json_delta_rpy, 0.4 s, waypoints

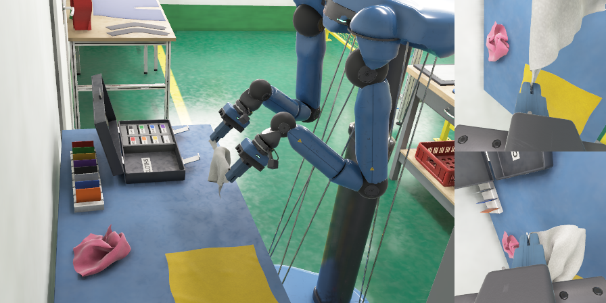R 403 -108 229, 64 0 -77, -77 0 -64, 2. L 404 134 228, 64 -1 -77, -77 0 -64, 2. Base. Camera 792 1448 1102, -23 -83 -50, -97 23 8

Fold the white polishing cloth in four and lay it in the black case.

{"right": {"position": {"x": -15.5, "y": -0.5, "z": -45.3}, "rotation": {"roll": 0.0, "pitch": 6.0, "yaw": 0.1}, "grip": 0.03}, "left": {"position": {"x": -15.3, "y": 0.2, "z": -44.2}, "rotation": {"roll": 0.0, "pitch": 5.6, "yaw": 0.5}, "grip": 0.03}, "base": {"forward": -0.2, "left": 0.0, "turn_left": 0.0}}
